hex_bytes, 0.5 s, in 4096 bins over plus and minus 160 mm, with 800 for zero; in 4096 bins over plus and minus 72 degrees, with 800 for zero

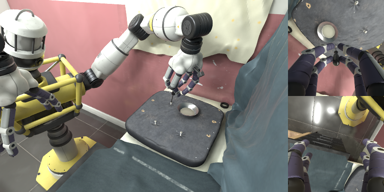R -445 455 445, 0 100 0, 24 0 97, 202, tips 29 -117 235, 29 116 235, -29 116 235, -29 -116 235. L 186 454 710, -4 97 23, -92 6 -39, 11, tips 29 19 235, 29 -18 235, -29 -22 235, -29 24 235. Camera 672, 0 58 82, 100 0 0

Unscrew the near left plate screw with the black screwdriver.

8017FF8008008008000008008008008008008008008008008008008007706E77FC8377FE21CF0F800800800800800800800800800800800800
